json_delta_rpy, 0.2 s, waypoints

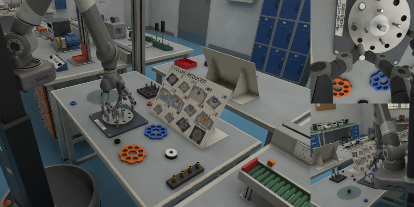R 250 -374 124, 5 0 -100, 99 -16 5, 8, tips 0 -17 175, 30 95 177, 0 14 178, -30 95 176. Base. Camera -510 -1119 722, 73 48 -48, 56 -83 2

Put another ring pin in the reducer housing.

{"arm": {"position": {"x": 0.0, "y": -0.2, "z": -23.1}, "rotation": {"roll": -0.2, "pitch": 0.0, "yaw": -0.2}, "grip": 0.00, "thumb": {"thumb_x": 0.0, "thumb_y": 11.7, "thumb_z": -4.7}, "index": {"index_x": 0.0, "index_y": 0.5, "index_z": -0.2}, "middle": {"middle_x": 0.0, "middle_y": -17.7, "middle_z": -7.7}, "ring": {"ring_x": 0.0, "ring_y": 0.1, "ring_z": -0.1}}}
